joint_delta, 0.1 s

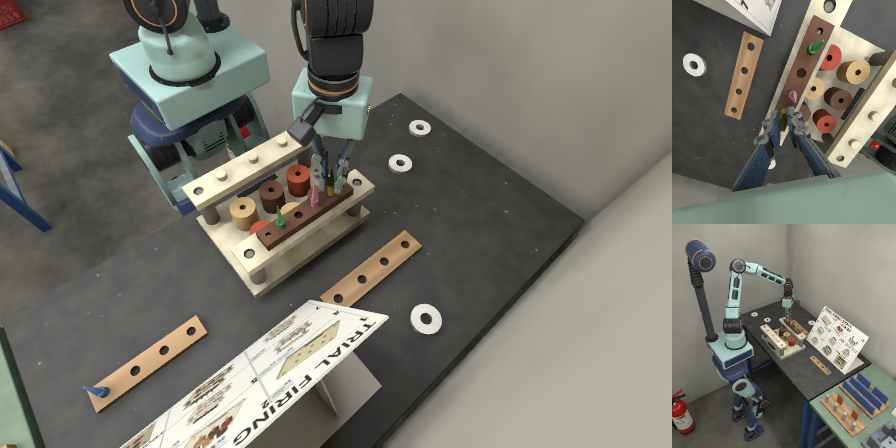R joints -54 37 -69 110 40 60 24, 476 14 174, 1 -1 -100, -82 -57 0, 12. Torso joints 405. Base. Camera 751 -252 628, -38 39 -84, 69 73 3

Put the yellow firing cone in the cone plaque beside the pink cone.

R504503506503505494497488 B500500500
